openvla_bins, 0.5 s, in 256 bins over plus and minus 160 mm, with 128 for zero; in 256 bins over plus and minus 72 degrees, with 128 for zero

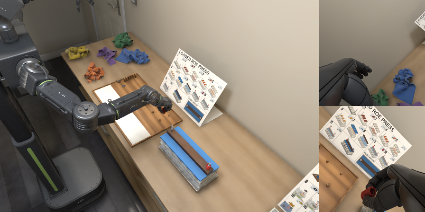R 22 23 1229, -1 70 72, 81 -42 41, 12, tips 13 28 104, 20 53 105, 4 51 105, -9 36 47, -18 35 43. L -462 -617 1490, 17 63 76, -87 46 -18, 81, tips 13 10 103, 18 -89 104, 3 -90 105, -11 -90 102, -24 -88 86. Base. Camera 1082, 0 -70 -71

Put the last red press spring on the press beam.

153 165 90 127 129 130 0 128 128 128 128 128 128 128 128 128 128 128 128 128 128 128 128 128 128 128 128 128 255 128 128 128 128 128 128 128 128 128 128 128 128 128 128 128 128 128 128
